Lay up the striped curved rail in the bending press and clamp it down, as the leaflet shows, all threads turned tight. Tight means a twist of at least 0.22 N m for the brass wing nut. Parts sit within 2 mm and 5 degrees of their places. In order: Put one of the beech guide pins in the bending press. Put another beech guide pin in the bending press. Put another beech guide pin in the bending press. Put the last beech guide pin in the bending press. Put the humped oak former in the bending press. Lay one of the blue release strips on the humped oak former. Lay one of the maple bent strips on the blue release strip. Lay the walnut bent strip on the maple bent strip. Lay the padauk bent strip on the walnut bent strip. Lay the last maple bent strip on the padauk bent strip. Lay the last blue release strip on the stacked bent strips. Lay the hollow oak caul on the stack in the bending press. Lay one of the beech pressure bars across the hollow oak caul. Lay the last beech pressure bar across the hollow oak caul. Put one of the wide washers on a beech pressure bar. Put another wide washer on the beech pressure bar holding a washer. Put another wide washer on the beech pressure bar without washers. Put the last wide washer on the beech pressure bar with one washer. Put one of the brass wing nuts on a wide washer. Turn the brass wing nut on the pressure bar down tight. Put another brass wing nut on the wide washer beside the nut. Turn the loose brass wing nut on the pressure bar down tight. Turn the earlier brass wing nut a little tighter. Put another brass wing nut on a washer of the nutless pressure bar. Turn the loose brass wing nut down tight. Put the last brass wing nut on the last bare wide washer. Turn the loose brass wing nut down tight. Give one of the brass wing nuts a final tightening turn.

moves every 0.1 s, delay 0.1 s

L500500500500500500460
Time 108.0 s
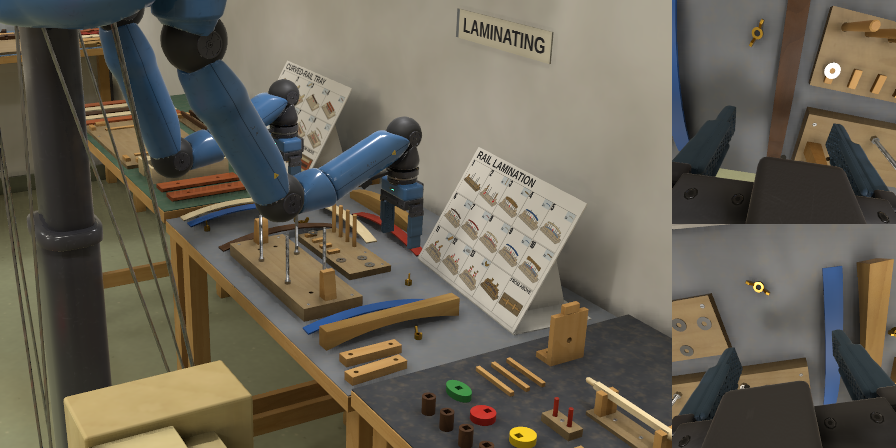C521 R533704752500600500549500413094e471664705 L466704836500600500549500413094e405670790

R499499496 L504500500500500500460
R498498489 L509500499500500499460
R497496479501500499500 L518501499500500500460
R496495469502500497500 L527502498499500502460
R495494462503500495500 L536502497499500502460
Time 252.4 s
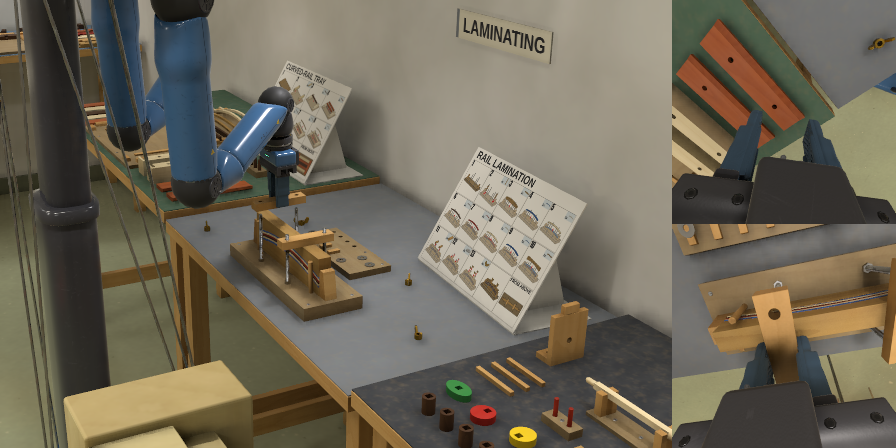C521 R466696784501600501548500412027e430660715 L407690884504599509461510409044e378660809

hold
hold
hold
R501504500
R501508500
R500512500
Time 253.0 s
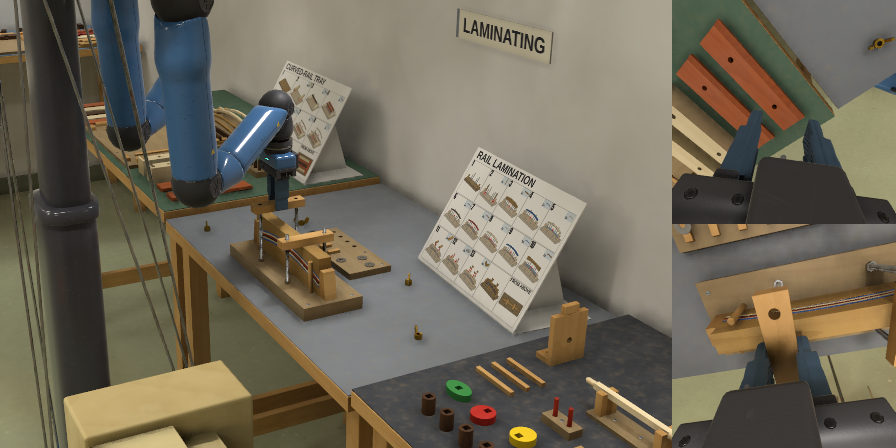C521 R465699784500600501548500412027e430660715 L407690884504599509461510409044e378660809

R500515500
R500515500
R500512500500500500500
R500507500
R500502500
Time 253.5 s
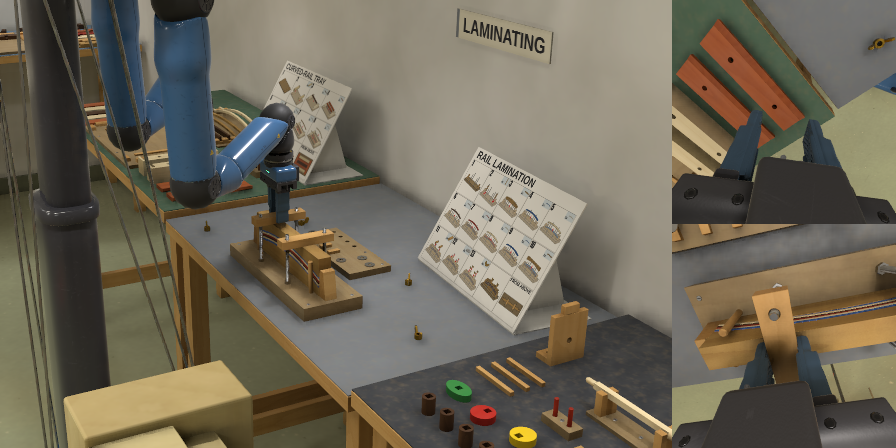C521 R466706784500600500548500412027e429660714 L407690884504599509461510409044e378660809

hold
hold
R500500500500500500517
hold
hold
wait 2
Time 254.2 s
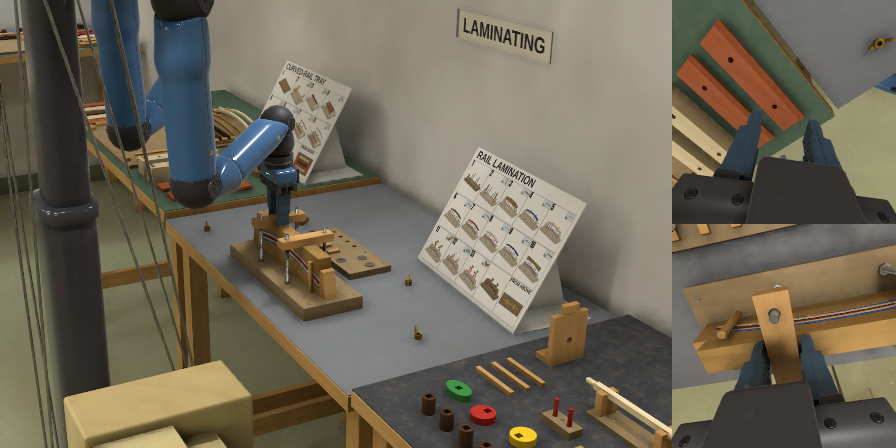C521 R466707784500600500548500412041e429660714 L407690884504599509461510409044e378660809

hold
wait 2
R499492499
R500484500500500500490
R502479505
R505477511
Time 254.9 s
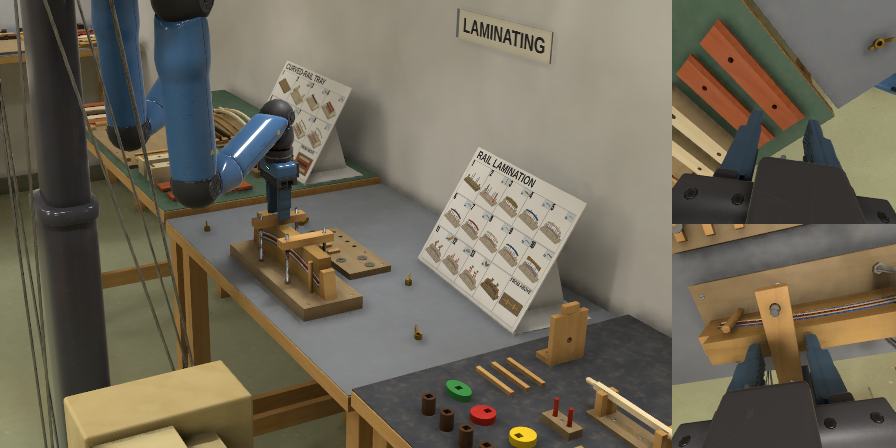C521 R466702785500600500548500412044e429660714 L407690884504599509461510409044e378660809

R509481523
R513489533
R516499538
R517509540
R516520538500500500500
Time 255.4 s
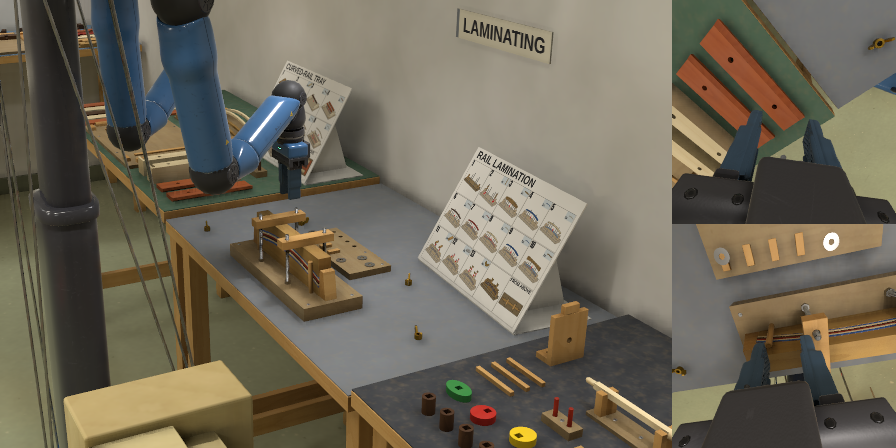C521 R473697803500600500548500412034e439657733 L407690884504599509461510409044e378660809

R515530535
R514535534
R513536532
R512533529
R511529526
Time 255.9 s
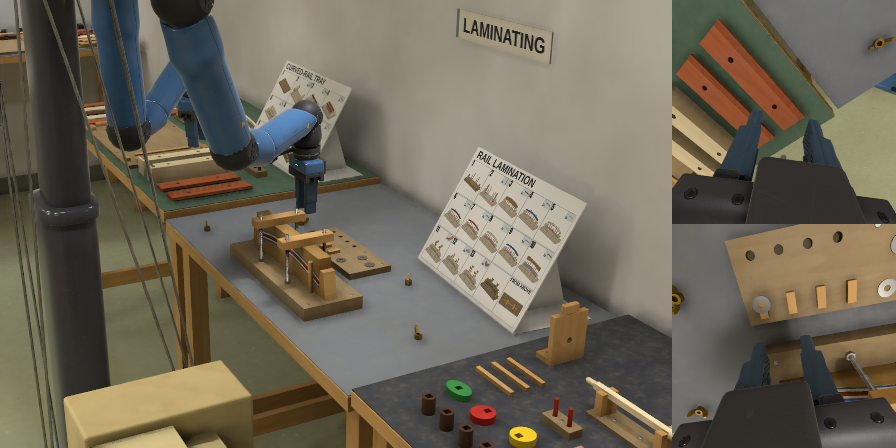C521 R481716821500600499548499412034e447650750 L407690884504599509461510409044e378660809

R508521519
R504513511
R501506505
R500501501
hold
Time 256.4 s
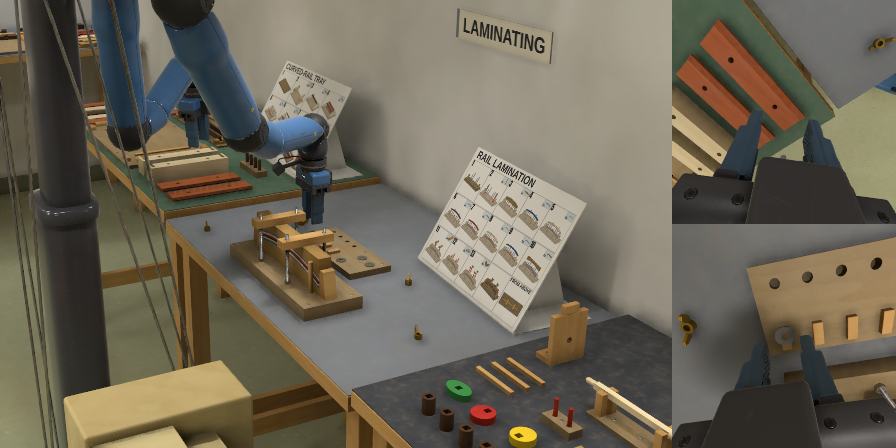C521 R484722827500600500548500412034e450645757 L407690884504600509461510409044e378660809

hold
R501505500
R501510500
R500513500
R500515500
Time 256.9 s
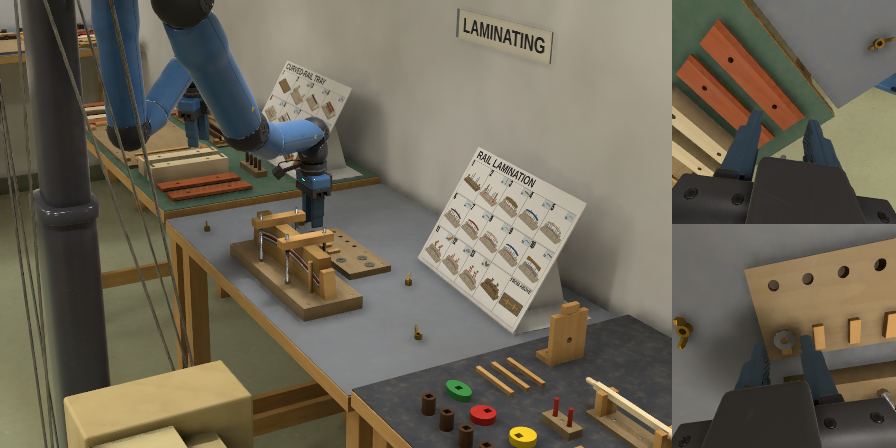C521 R484725827500600500548500412034e450644758 L407690884504599509461510409044e378660809

R500513500
R500509500
hold
hold
R500500499500500500497
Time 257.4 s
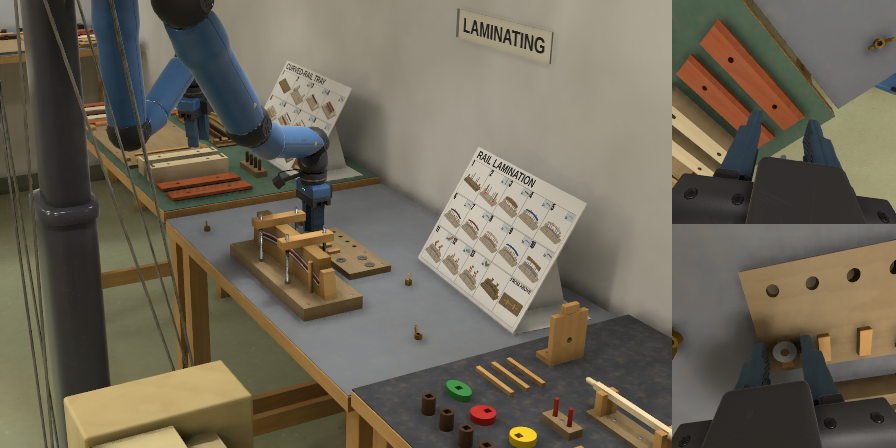C521 R484730827500600500548500412034e451642760 L407690884504599509461510409044e378660809

hold
hold
R500500500500500500497
hold
R500499500500500500497
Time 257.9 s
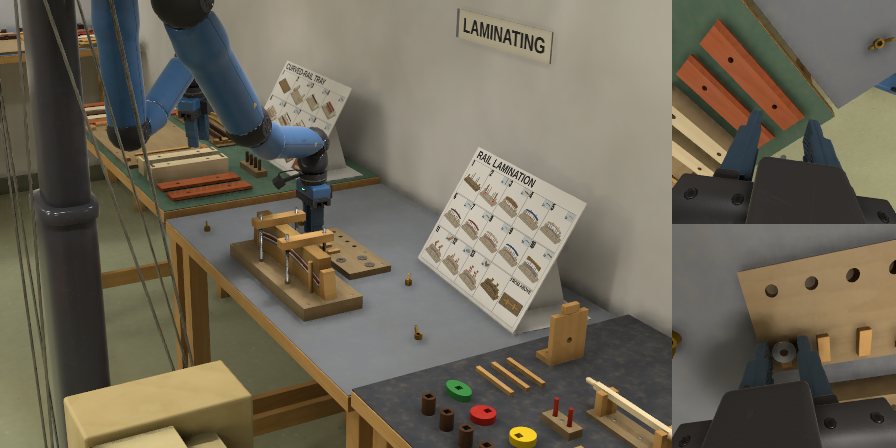C521 R484731827500600500548500412028e451642760 L407690884504599509461510409044e378660809

hold
R499500500500500500497
hold
R500500500500500500497
hold
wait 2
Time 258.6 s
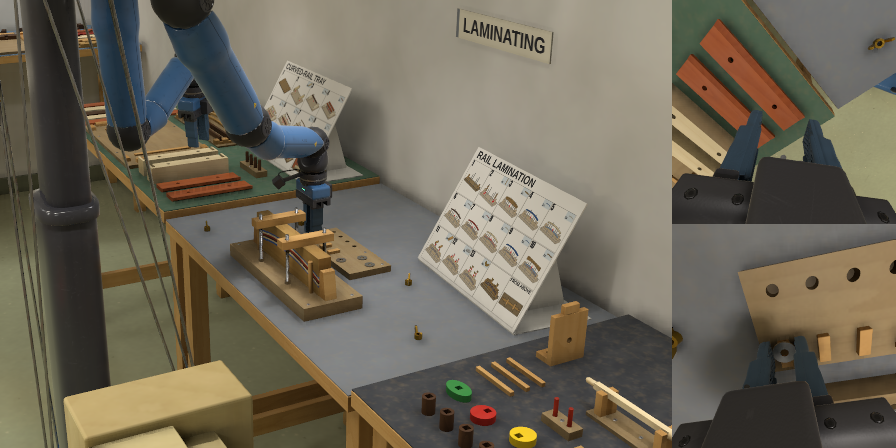C521 R484730827500600500548500412023e451642760 L407690884504599509461510409044e378660809

hold
R499492498
R498483496
R493476489
R488471480
R483469470
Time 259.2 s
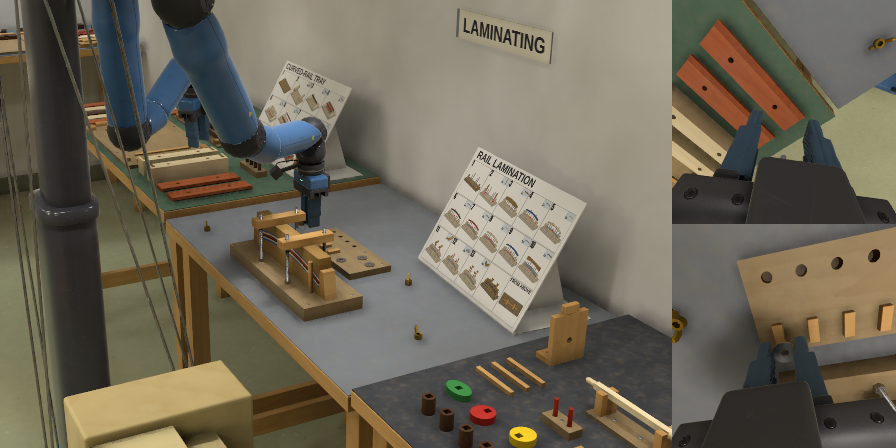C521 R482722824500600500548500412023e449647754 L407690884504600509461510409044e378660809

R480467465
R478467463
R478467463
R479469463
R479471462
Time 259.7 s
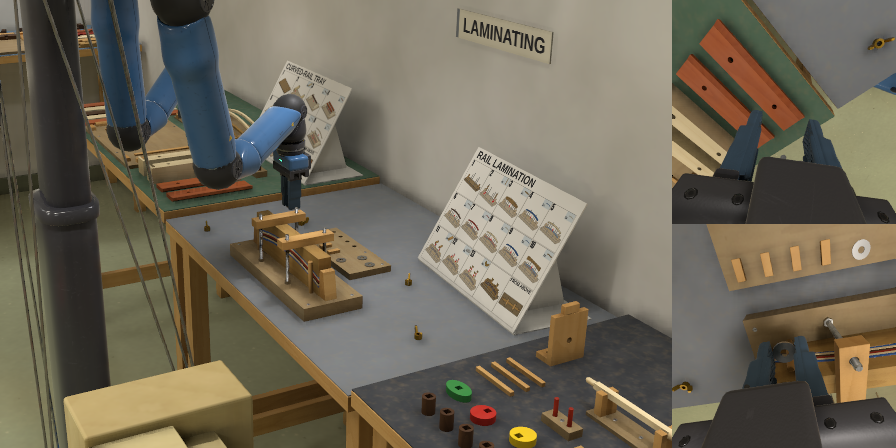C521 R470704804501600501548500412023e438657734 L407690884504600509461510409044e378660809

R478478462500500500500
R478486463501500500500
R482493470502500499500
R487497478502500499500
R490501482500500500500
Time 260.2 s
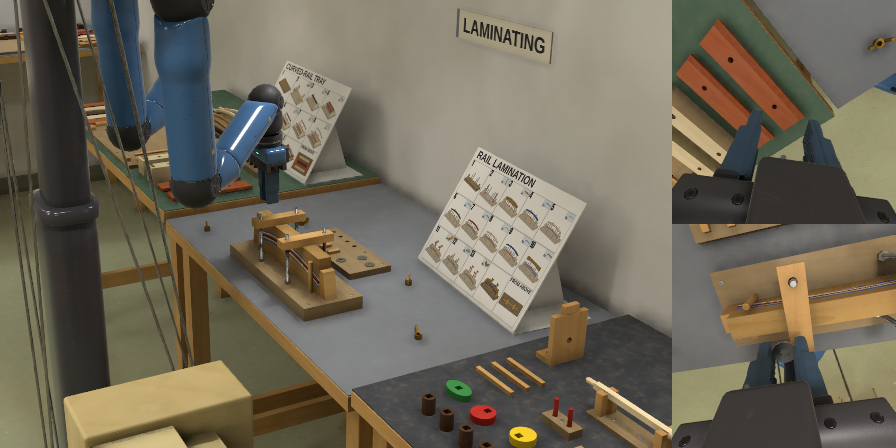C521 R459695786502600504548502412023e429660715 L407690884504599509461510409044e378660809

R491504485498500501500
R494509488497500502500
R496511492497500502500
R498507496
R499502499
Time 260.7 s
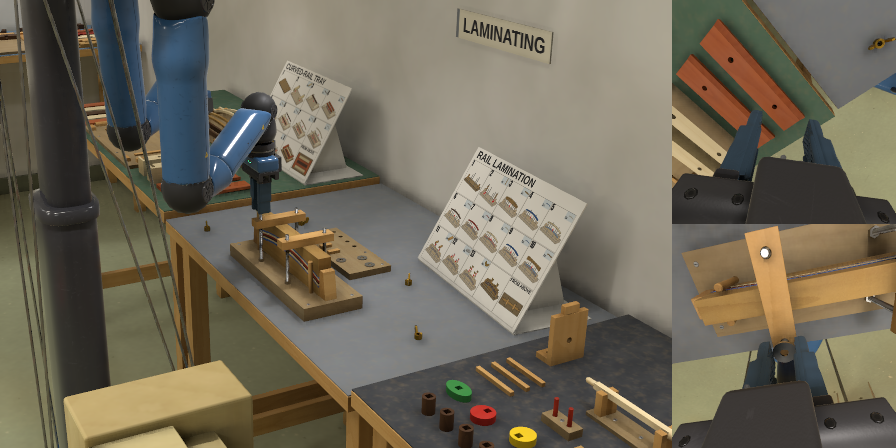C521 R456698779500600500548500412023e426660708 L407690884504600509461510409044e378660809

hold
hold
R500504500
R500508500
R500509500
R500509500
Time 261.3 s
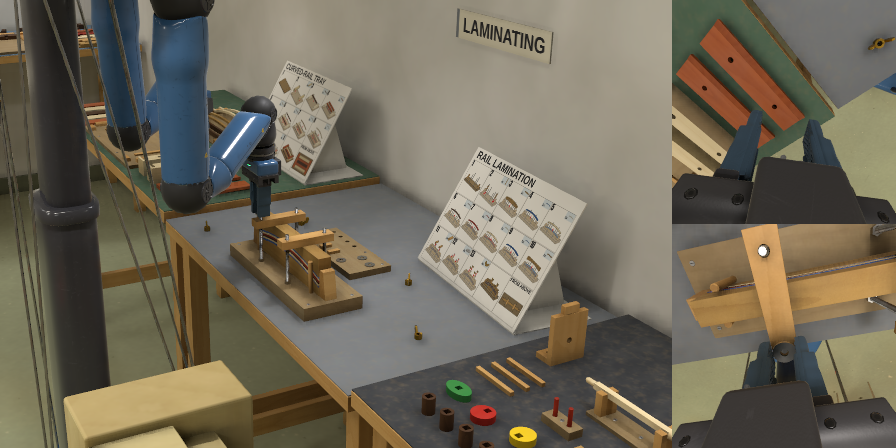C521 R456701779500600500548500412023e426660707 L407690884504599509461510409044e378660809

R500506500
hold
hold
R500499500500500500511
hold
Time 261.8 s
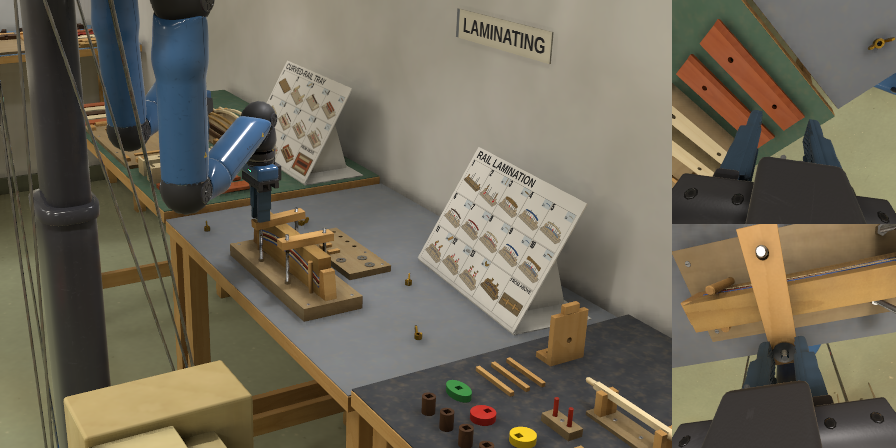C521 R456703779500600500548500412023e426660707 L407690884504599509461510409044e378660809

R500500500
hold
hold
hold
R502492500
R505485501500499500500
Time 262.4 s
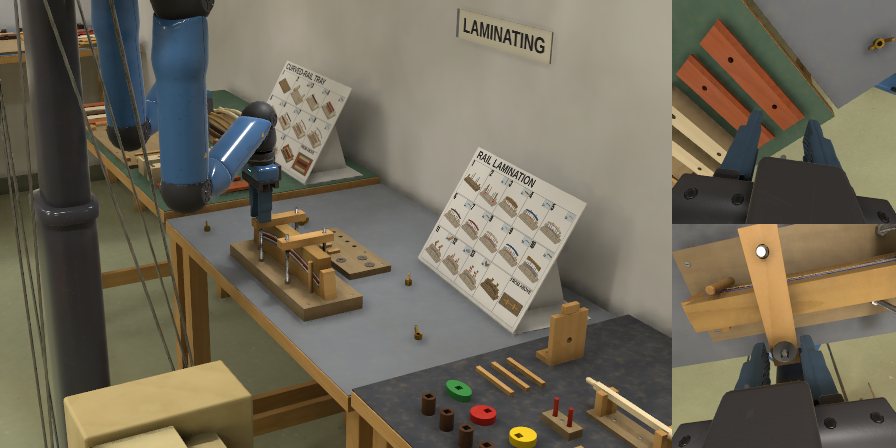C521 R456703779500600500548500412034e426660707 L407690884504599509461510409044e378660809

R512484503500498500500
R522486505500496500500
R535489508500494500500
R545493510499493500500
R548498511499492499500
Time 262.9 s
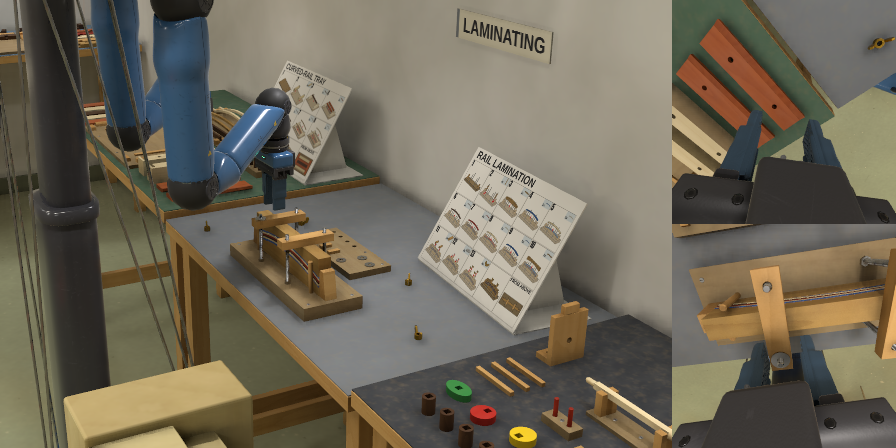C521 R466696781499600500553501415034e429660714 L407690884504599509461510409044e378660809

R546504510500492499500
R538514508500494500500
R531525507500495499500
R527536506500496499500
R524543505500496499500
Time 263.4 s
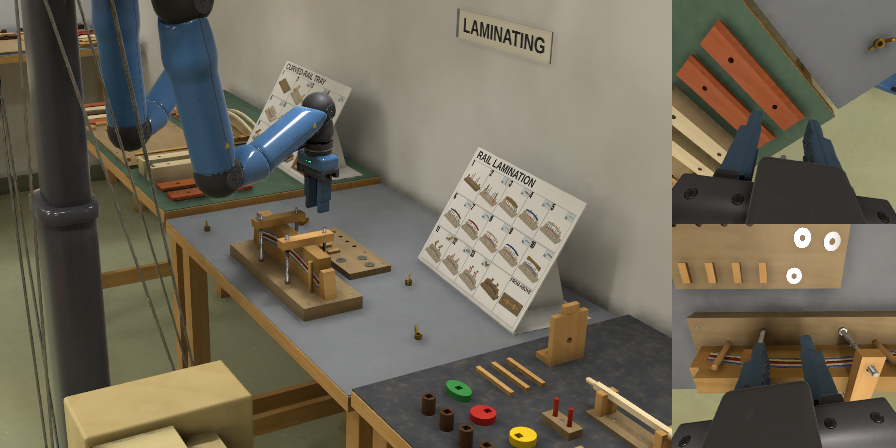C521 R491703787500600499564500423034e441658727 L407690884504599509461510409044e378660809

R521543505501496499500
R519538504501497499500
R514529503500498500500
R509518502500498500500
R503508501
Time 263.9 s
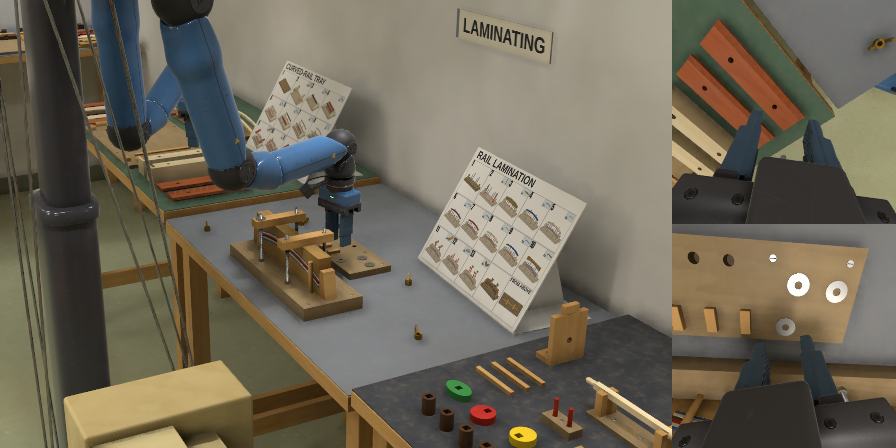C521 R501722789499600499568500427034e446656731 L407690884504599509461510409044e378660809

R500502500
hold
hold
R500504500
R500509500
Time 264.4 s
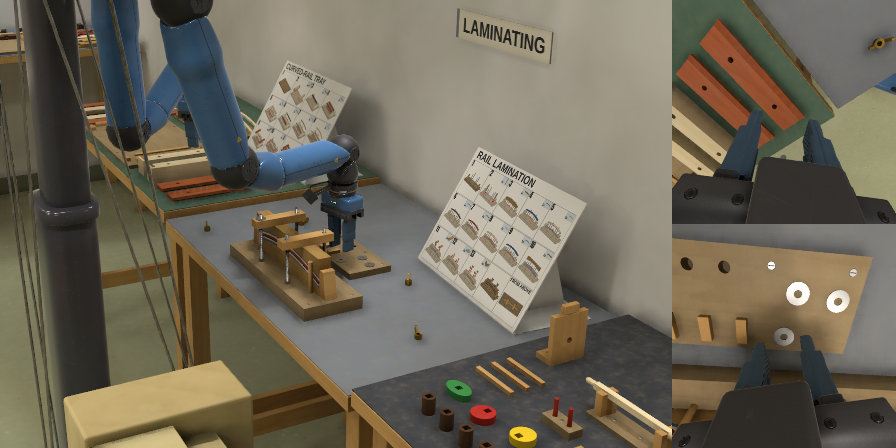C521 R502725789500600500569500428034e447656731 L407690884504599509461510409044e378660809

R500514500
R500516500
R499513500
R499508500
R500504500
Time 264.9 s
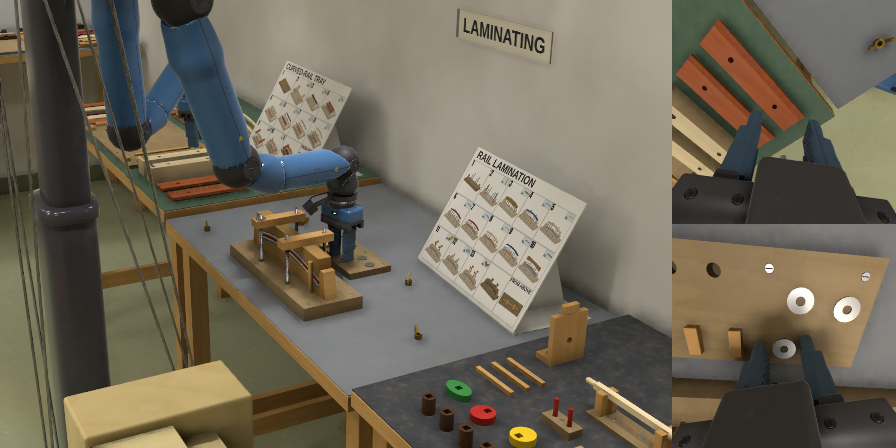C521 R501731789499600500569500428034e448656732 L407690884504599509461510409044e378660809

hold
hold
R500501500500500500497
hold
hold
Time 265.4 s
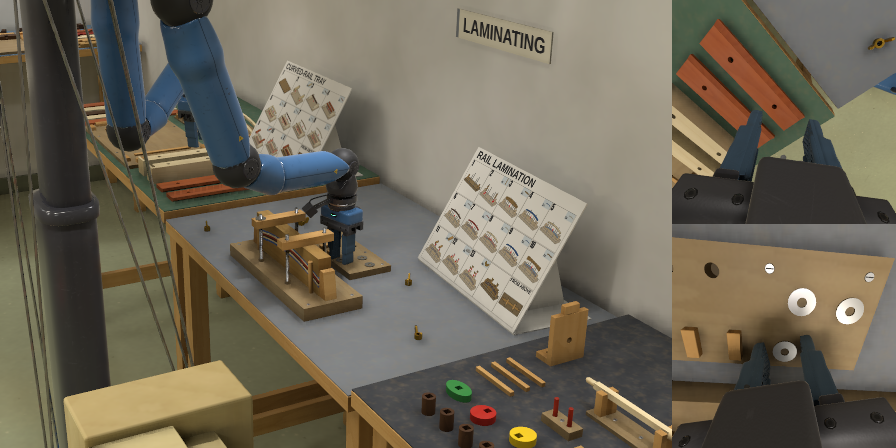C521 R501732789500600500569500428034e448656732 L407690884504599509461510409044e378660809

R500501499500500500497
hold
R500501499500500500497
hold
R500501500500500500497
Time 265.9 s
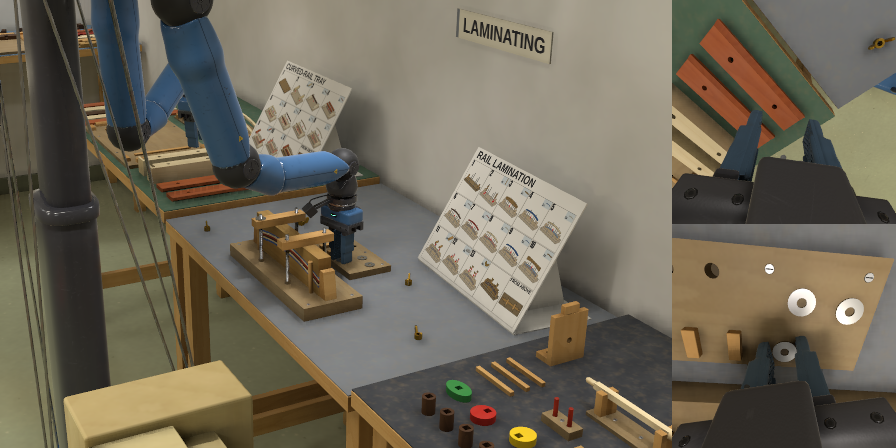C521 R502732789500600500569500428025e448656732 L407690884504600509461510409044e378660809

hold
R500501500500500500497
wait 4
R499494500
R498485500
R494474500
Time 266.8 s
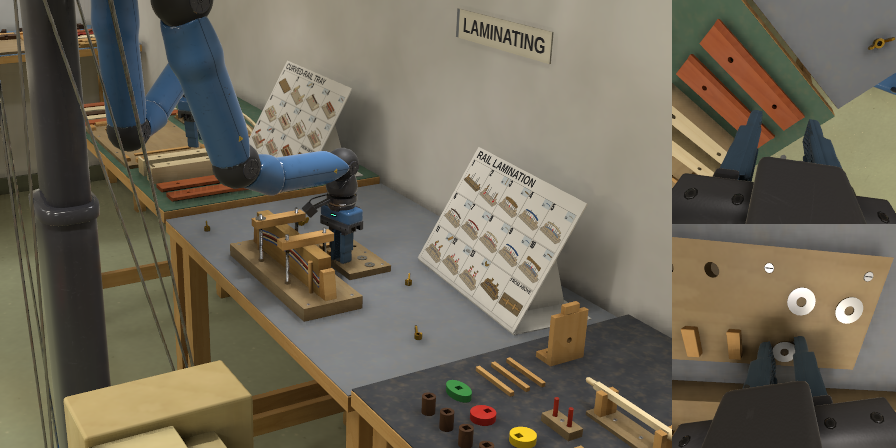C521 R501731789500600500569500428022e448656732 L407690884504599509461510409044e378660809

R488466500
R483460500
R480456500
R478455501
R477457501
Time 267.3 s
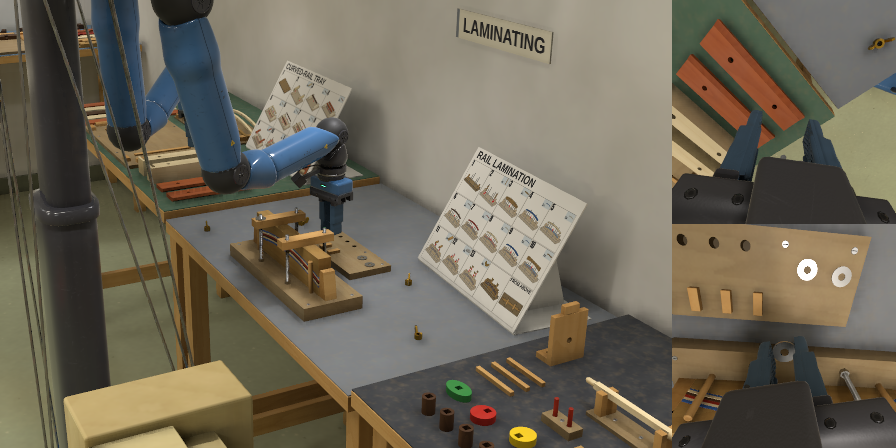C521 R494712789500600500569500428022e442658728 L407690884504599509461510409044e378660809

R476465501
R475475501
R474488501
R475499501
R482506500
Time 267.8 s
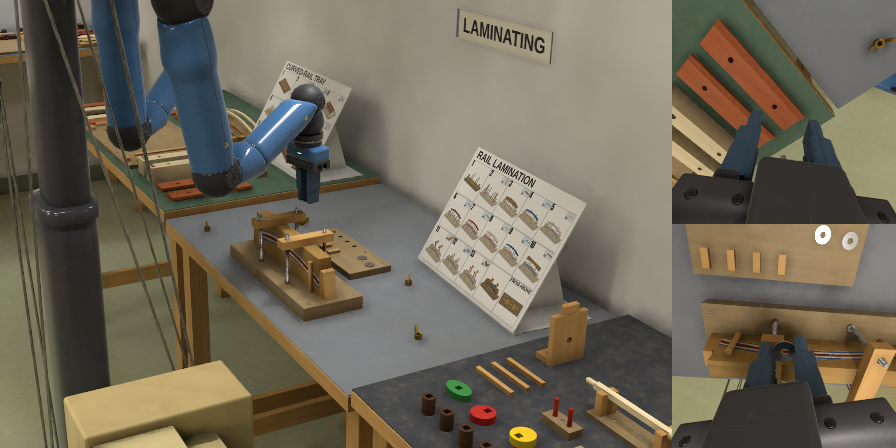C521 R481696790500600500569500428022e438659726 L407690884504600509461510409044e378660809

R490509500
R496507500
hold
hold
hold
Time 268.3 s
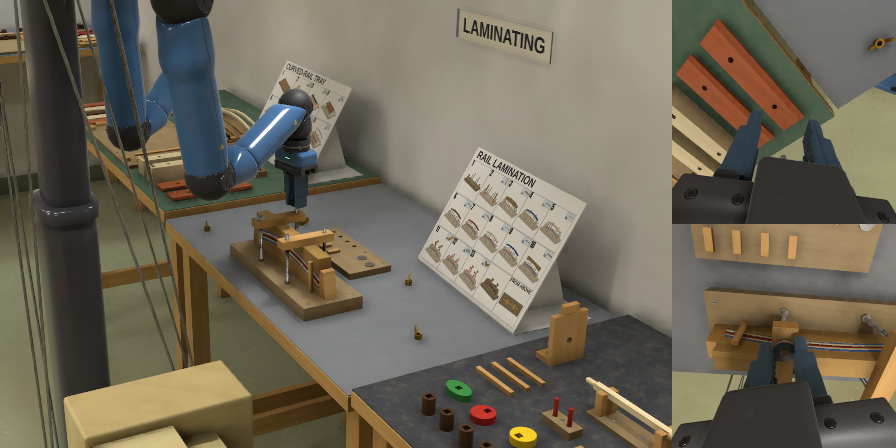C521 R475699790500600500569500428022e435659723 L407690884504599509461510409044e378660809

R500503500
R500507500
R500509500
R501509500
R500506500
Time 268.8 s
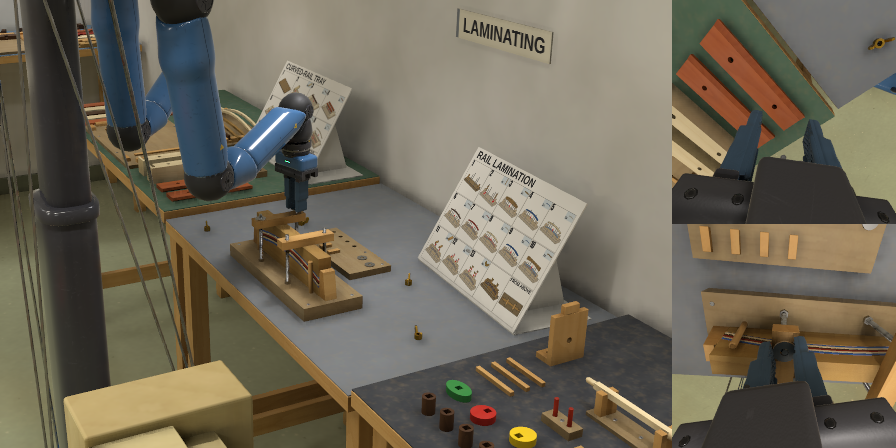C521 R475701790500600500569500428022e435659723 L407690884504599509461510409044e378660809

hold
R500499500
hold
hold
R500500500500500500512
hold
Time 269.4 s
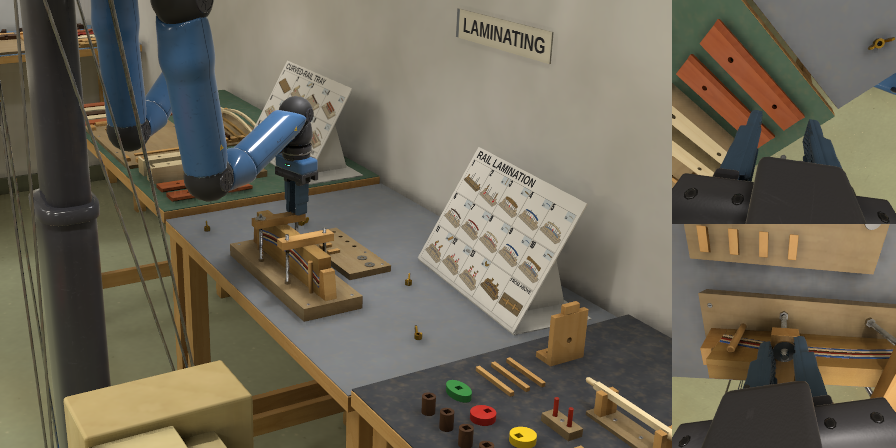C521 R475703790500600500569500428022e435659723 L407690884504599509461510409044e378660809

hold
hold
hold
hold
R501492500
R503484500500499500500
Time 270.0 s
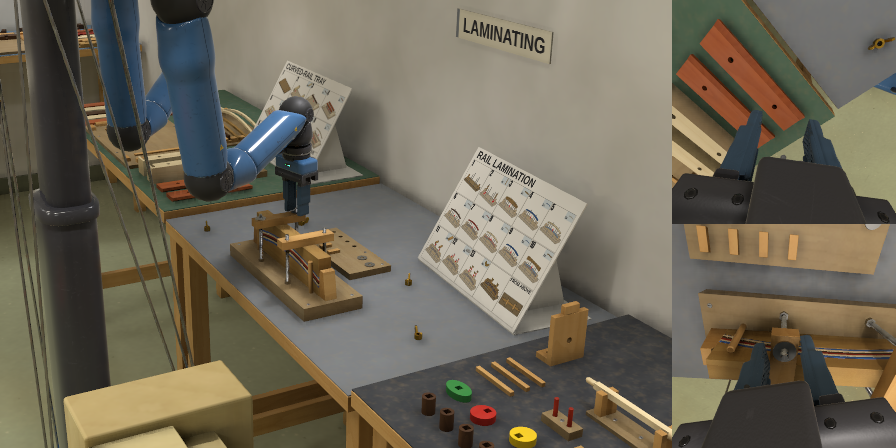C521 R476703790500600500569500428034e435659723 L407690884504599509461510409044e378660809

R510482501500496500500
R518485501500493500500
R526496502500490500500
R532508503500488500500
R535522503500486500500
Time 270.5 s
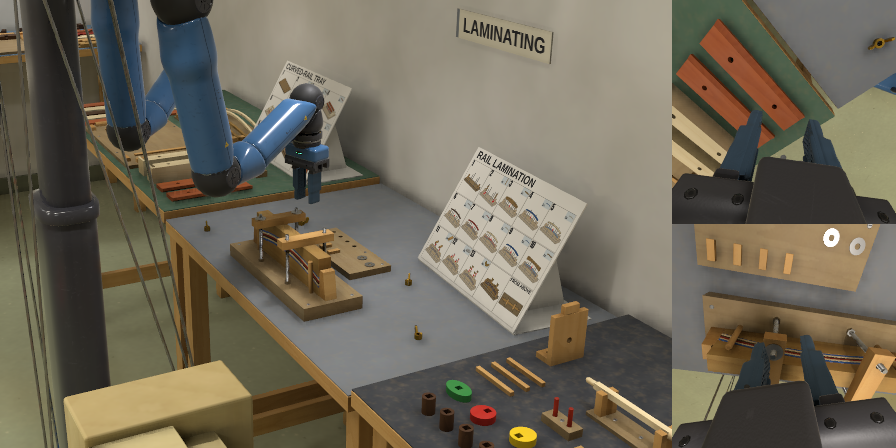C521 R483696790500600500576500435034e439658727 L407690884504599509461510409044e378660809

R536533502500486499500
R537538502500486499500
R537537503500485499500
R534535503500486499500
R529531502500489499500
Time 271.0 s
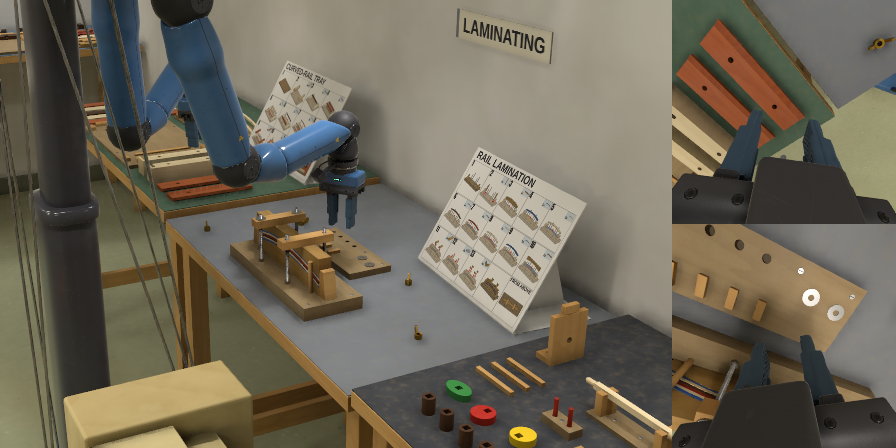C521 R503713792500600500591500458034e449655734 L407690884504599509461510409044e378660809

R521522501500492499500
R513514501501495499500
R506506501501497500500
R501501500500499500500
R500500500
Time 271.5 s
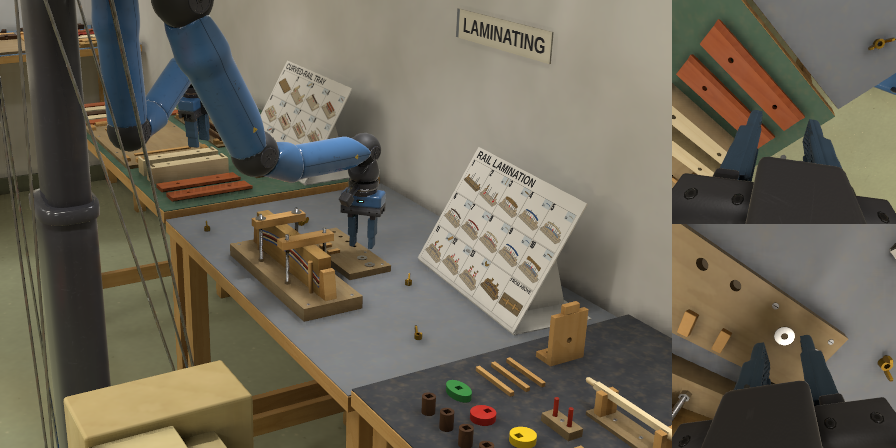C521 R514724792499600500596501472034e457651738 L407690884504600509461510409044e378660809

hold
hold
R500504500
R500509500
R500513500
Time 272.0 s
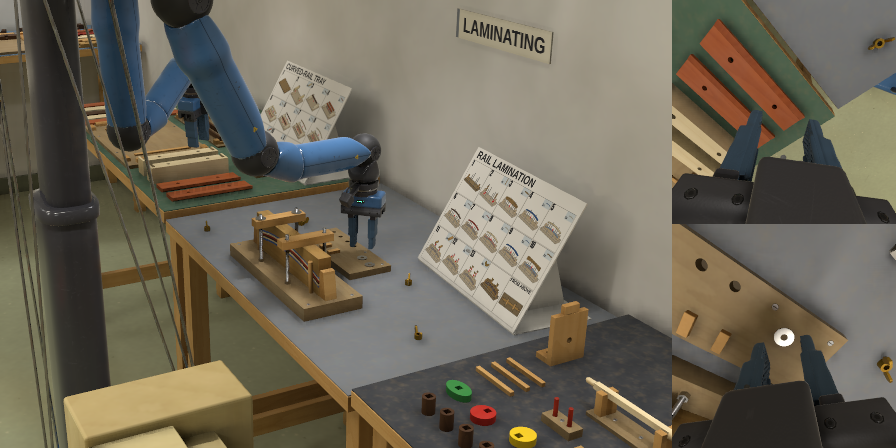C521 R514726793500600500596500472034e457651739 L407690884504599509461510409044e378660809

R500515500
R500513500
R500509500
R500504500
hold
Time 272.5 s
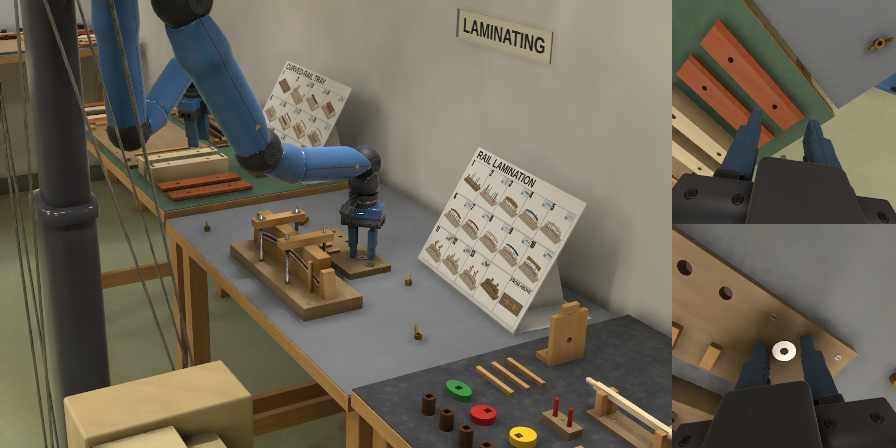C521 R514732793500600500596500472034e458650740 L407690884504599509461510409044e378660809

R500501500500500500497
hold
hold
hold
hold
R500501500500500500497
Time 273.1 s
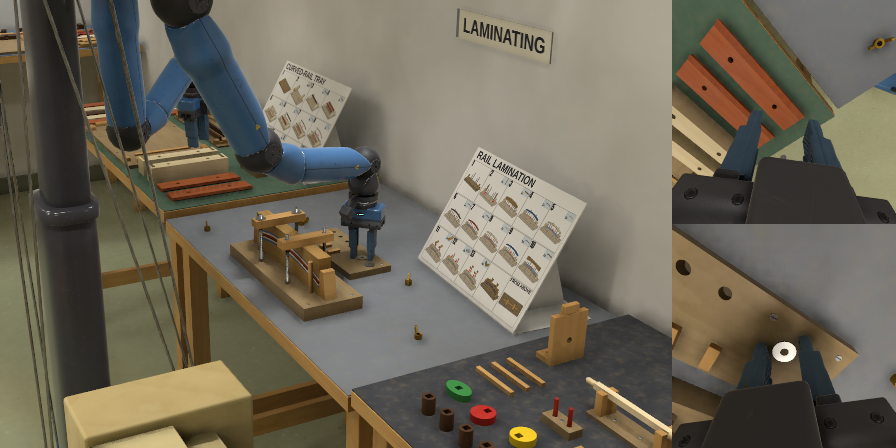C521 R514732793500600500596500472031e458650740 L407690884504599509461510409044e378660809

hold
R500501499500500500497
hold
R500501500500500500497
hold
R500501500500500500497
hold
